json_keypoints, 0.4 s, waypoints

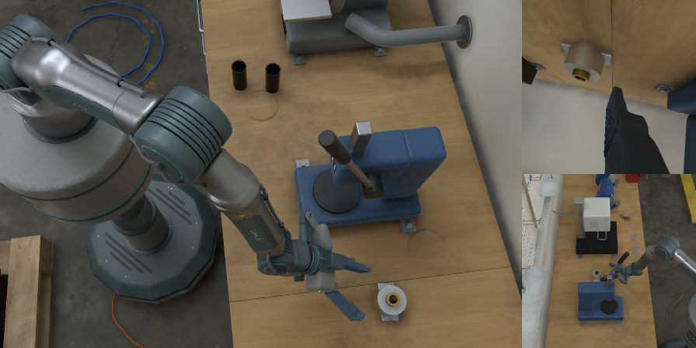R 182 -723 91, 45 -68 -58, 84 55 1, 90. Camera -109 -659 1179, 29 23 -93, 62 -79 0
{"arm": {"points": [128.2, -641.0, 160.7, 136.5, -752.9, 91.1, 228.4, -692.4, 91.8]}}

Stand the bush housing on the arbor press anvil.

{"arm": {"points": [169.4, -722.7, 106.1, 177.8, -834.3, 36.1, 269.6, -773.7, 36.9]}}
